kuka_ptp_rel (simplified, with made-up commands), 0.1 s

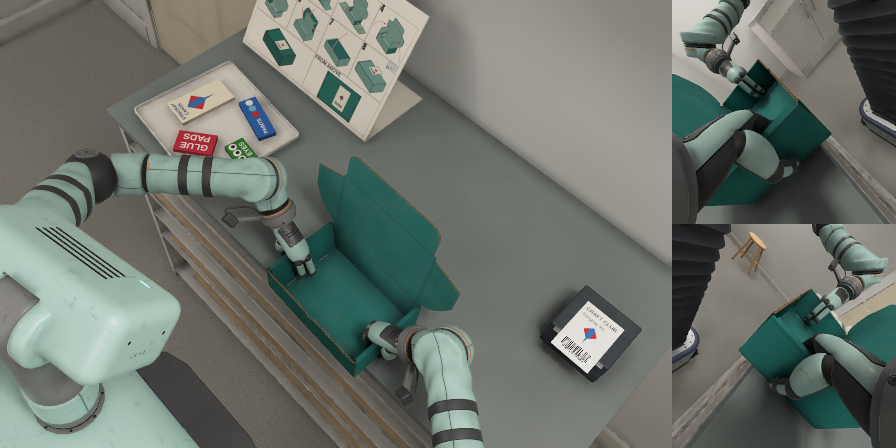R joints 46 44 -49 94 106 -71 -29, 451 -95 17, 0 5 -100, -1 100 5, 5, tips 13 30 105, 17 48 105, 3 48 105. L joints 45 46 -46 95 108 -76 -29, 454 130 21, 0 0 -100, 1 100 0, 15, tips 13 -27 102, 17 -53 103, 3 -55 102. Torso joints 250. Base. Camera 77 -314 1110, 39 36 -85, 72 -69 4

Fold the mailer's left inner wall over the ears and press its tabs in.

R: PTP_REL {A1 -0.01, A2 0.02, A3 -0.01, A4 0.08, A5 -0.04, A6 0.01, A7 0.06}
R: GRIP(0.0)
R: SET_index({index_x 0.0, index_y 1.2, index_z 0.4})
R: SET_middle({middle_x -0.1, middle_y 0.9, middle_z 0.9})
L: PTP_REL {A1 -0.51, A2 0.25, A3 0.55, A4 -0.03, A5 0.77, A6 0.26, A7 -0.98}
L: GRIP(0.0)
L: SET_index({index_x -0.2, index_y 1.2, index_z -0.3})
L: SET_middle({middle_x 0.4, middle_y 1.7, middle_z -0.3})
